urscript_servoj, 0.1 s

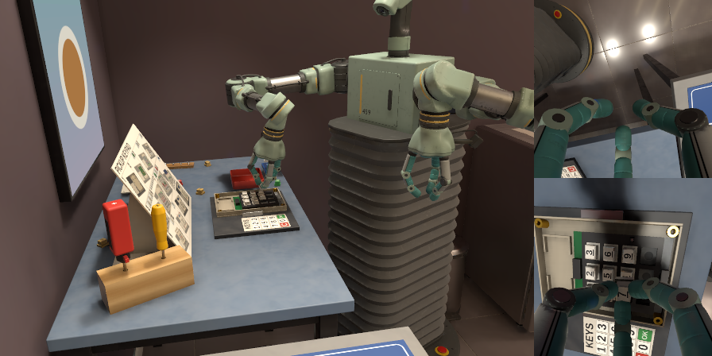R joints 86 26 -91 114 -146 125 95, 453 -120 943, 12 -20 -97, -61 76 -23, 12, tips 0 -14 145, 13 7 145, -11 6 145. L joints 82 78 -64 127 -130 134 81, 342 384 1048, 0 0 -100, 17 99 0, 25, tips 0 20 147, 18 -10 147, -18 -10 147. Torso joints 384. Base. Camera 1148 978 1446, -51 -79 -35, -83 55 -4
servoj([1.4958, 0.4572, -1.5866, 1.9904, -2.5484, 2.1769, 1.6575]) # right
rq_move(234) # right
set_thumb([0.000, -0.014, 0.145]) # right
set_index([0.013, 0.007, 0.145]) # right
set_middle([-0.011, 0.006, 0.145]) # right
servoj([1.4283, 1.3597, -1.1093, 2.2162, -2.2605, 2.3314, 1.4107]) # left
rq_move(210) # left
set_thumb([0.000, 0.020, 0.147]) # left
set_index([0.018, -0.010, 0.147]) # left
set_middle([-0.018, -0.010, 0.147]) # left
set_torso([0.384])
set_base([0.000, 0.000, 0.0000])

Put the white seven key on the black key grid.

servoj([1.4808, 0.3763, -1.6293, 1.9085, -2.5701, 2.1341, 1.7225]) # right
rq_move(255) # right
set_thumb([0.001, 0.000, 0.138]) # right
set_index([-0.002, -0.005, 0.135]) # right
set_middle([-0.003, 0.000, 0.141]) # right
servoj([1.4256, 1.3588, -1.1084, 2.2195, -2.2593, 2.3287, 1.4165]) # left
set_thumb([0.000, 0.021, 0.147]) # left
set_middle([-0.017, -0.010, 0.147]) # left
set_torso([0.385])
set_base([0.000, 0.000, -0.0002])
